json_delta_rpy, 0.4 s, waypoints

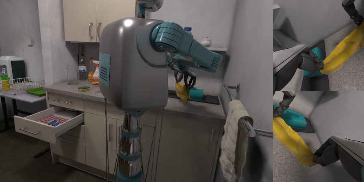R 464 53 461, 3 -1 -100, 98 -21 3, 0, tips 14 34 125, 21 48 125, 3 48 126. L 528 245 461, 3 -1 -100, -91 41 -3, 0, tips 14 -40 125, 21 -46 124, 4 -50 126. Base. Camera -396 -807 706, 44 86 -25, 89 -45 5

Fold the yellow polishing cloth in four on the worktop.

{"right": {"position": {"x": -0.1, "y": 0.0, "z": 0.0}, "thumb": {"thumb_x": 3.9, "thumb_y": 23.9, "thumb_z": -9.0}, "index": {"index_x": -1.1, "index_y": -13.2, "index_z": -5.7}, "middle": {"middle_x": 1.5, "middle_y": -8.6, "middle_z": -4.6}}, "left": {"position": {"x": -0.1, "y": -0.1, "z": -0.1}, "thumb": {"thumb_x": 3.8, "thumb_y": -23.7, "thumb_z": -9.6}, "index": {"index_x": -1.7, "index_y": 12.8, "index_z": -5.6}, "middle": {"middle_x": 0.9, "middle_y": 8.9, "middle_z": -4.6}}, "base": {"forward": -3.3, "left": 5.2, "turn_left": 2.8}}
